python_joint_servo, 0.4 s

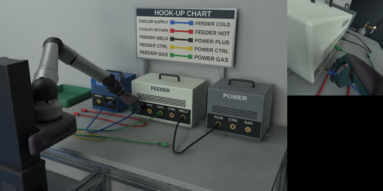R joints -35 68 -47 85 5 27 103, 662 -58 881, 32 2 -95, 9 -100 1, 12, tips 15 32 124, 24 59 126, 7 59 125, -10 43 56, -22 41 51. Torso joints 734. Base. Camera -831 -997 1547, 82 48 -31, 50 -86 -2
arm.servo_j([-0.616, 1.186, -0.820, 1.477, 0.092, 0.464, 1.806])
arm.gripper.move(0.012)
arm.move_thumb(0.015, 0.032, 0.124)
arm.move_index(0.024, 0.059, 0.126)
arm.move_middle(0.007, 0.059, 0.125)
arm.move_ring(-0.010, 0.043, 0.056)
arm.move_little(-0.022, 0.041, 0.051)
torso.move(0.734)
base.move(0.000, 0.000, 0.000)

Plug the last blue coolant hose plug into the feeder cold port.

arm.servo_j([-0.609, 1.171, -0.811, 1.493, 0.083, 0.429, 1.776])
arm.gripper.move(0.000)
arm.move_thumb(0.016, 0.057, 0.114)
arm.move_index(0.022, 0.046, 0.121)
arm.move_middle(0.006, 0.049, 0.120)
arm.move_little(-0.021, 0.041, 0.052)
